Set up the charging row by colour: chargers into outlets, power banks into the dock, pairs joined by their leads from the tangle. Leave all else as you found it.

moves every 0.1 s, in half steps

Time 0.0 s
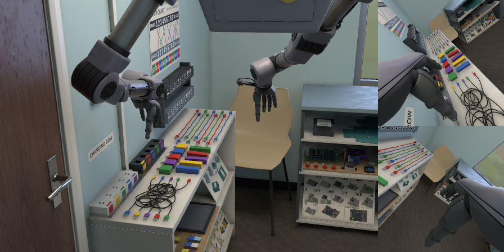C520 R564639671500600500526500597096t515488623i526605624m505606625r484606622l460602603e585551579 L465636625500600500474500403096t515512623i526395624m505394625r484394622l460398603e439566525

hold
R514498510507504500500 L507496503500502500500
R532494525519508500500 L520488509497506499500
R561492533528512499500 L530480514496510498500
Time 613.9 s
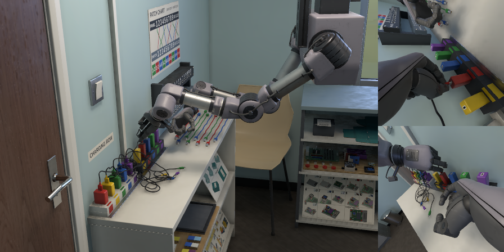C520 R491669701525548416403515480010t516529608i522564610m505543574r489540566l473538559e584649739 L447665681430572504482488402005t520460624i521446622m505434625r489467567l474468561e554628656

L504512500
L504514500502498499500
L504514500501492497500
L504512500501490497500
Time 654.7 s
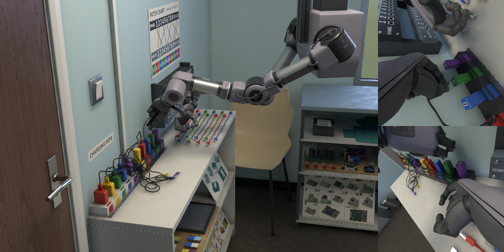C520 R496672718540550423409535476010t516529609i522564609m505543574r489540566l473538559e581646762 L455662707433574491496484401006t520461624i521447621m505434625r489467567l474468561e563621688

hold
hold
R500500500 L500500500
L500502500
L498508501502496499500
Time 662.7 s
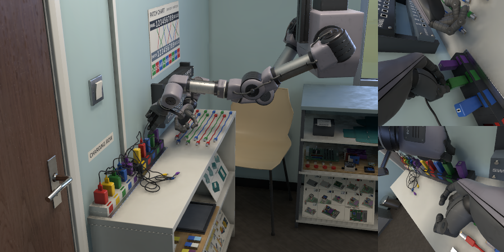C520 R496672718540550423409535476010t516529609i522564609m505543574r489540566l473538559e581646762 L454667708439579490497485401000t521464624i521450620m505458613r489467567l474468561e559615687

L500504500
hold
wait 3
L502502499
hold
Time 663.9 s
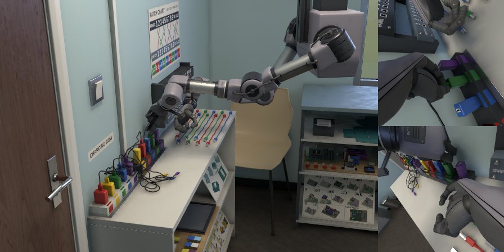C520 R496672718540550423409535476010t516529609i522564609m505543574r489540566l473538559e581646762 L454667708439578490498485401008t521466623i521444621m505443623r489467567l474468561e559616687

Lt500516500i502482503m500482505
Lt500499501i502479504m500495501
Lt500491501i502476504m500502498
Lt500490501i502476503m500506498
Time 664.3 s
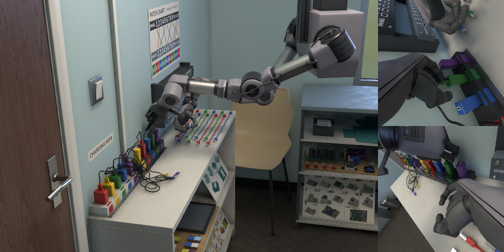C520 R496672718540550423409535476010t516529609i522564609m505543574r489540566l473538559e581646762 L453667707438578490498485401028t521476624i522435621m505431627r489467568l474468561e559615687

Li502476503
Li502478503m500502499
Li502482503
Li500507501
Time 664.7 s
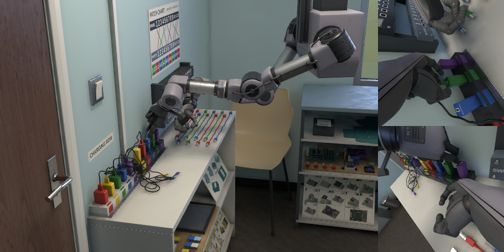C520 R496672718540550423409535476010t516529609i522564609m505543574r489540566l473538559e581646762 L454668708439578490498485401030t521471624i524416625m505435625r489468566l474468561e559615687

Li499517500
Lm500499500
Lt499501500i499506500
Li499506500
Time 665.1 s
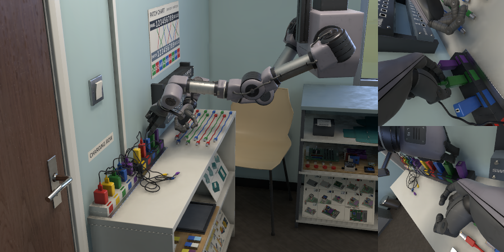C520 R496672718540550423409535476010t516529609i522564609m505543574r489540566l473538559e581646762 L454668708439579490497486401023t521470624i522431625m505435625r489468566l474468561e559615687

Li499509500
Li499513499
Li499514498
Li499512497
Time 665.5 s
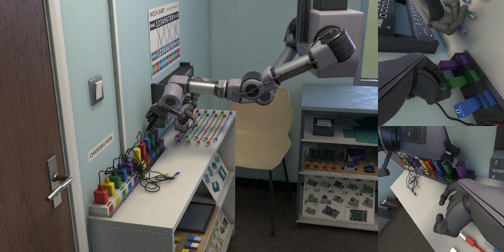C520 R496672718540550423409535476010t516529609i522564609m505543574r489540566l473538559e581646762 L454668708439579490497486401020t520471624i522438626m505434625r489468566l474468561e559615687

Li499508497
Li500500498
Li501492499
Li501489499
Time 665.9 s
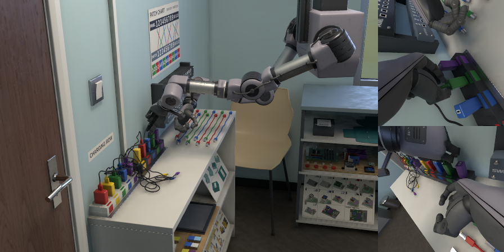C520 R496672718540550423409535476010t516529609i522564609m505543574r489540566l473538559e581646762 L454668708439578490498486401020t520471624i522438624m505434625r489468566l474468561e559615687

Li501487499
Li501492501
Li500502502
Li499507501r500500501
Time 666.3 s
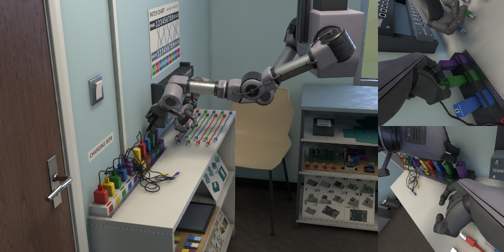C520 R496672718540550423409535476010t516529609i522564609m505543574r489540566l473538559e581646762 L454668708439579490498485401026t520471624i523427625m505434625r489468566l474468561e559615687

Li499508500
hold
Li499506500
Li499507500
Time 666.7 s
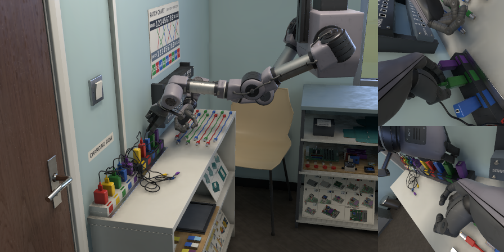C520 R496672718540550423409535476010t516529609i522564609m505543574r489540566l473538559e581646762 L454668708439579490498485401023t520472624i522434626m505434625r489468566l474468561e559615687

Li499508499
Li499507498
Li500505498
Li500503497
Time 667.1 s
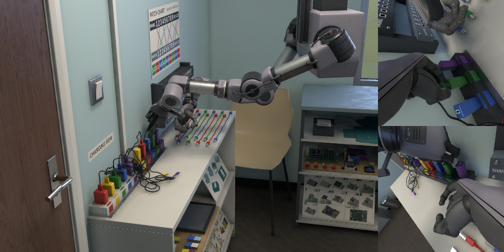C520 R496672718540550423409535476010t516529609i522564609m505543574r489540566l473538559e581646762 L454668708439579490497486401021t520472624i522438625m505434625r489468566l474468561e559615687

Li500500497
Li500498498
Li500497500
Li500497503
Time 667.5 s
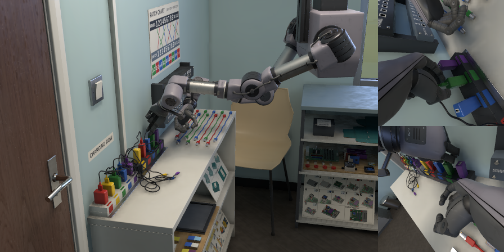C520 R496672718540550423409535476010t516529609i522564609m505543574r489540566l473538559e581646762 L454668708439578490498485401022t520471624i522434624m505434625r489468566l474468561e559615687

Li500502502
Li499506501
L503498501i499506501
L508490502i499505500
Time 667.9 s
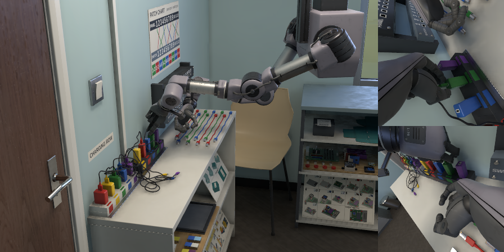C520 R496672718540550423409535476010t516529609i522564609m505543574r489540566l473538559e581646762 L454667708439579490497485401021t520471624i522436627m505434625r489468566l474468561e559616687

L515480502
L524472504i500501498
L527466505i500497499
L524470504i500496500
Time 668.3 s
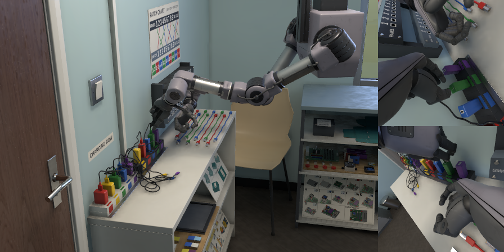C520 R496672718540550423409535476010t516529609i522564609m505543574r489540566l473538559e581646762 L459661709439578490498485401021t520471624i522438625m505434625r489468567l474468561e564622690

L518476503
L510488501i500498500
hold
hold
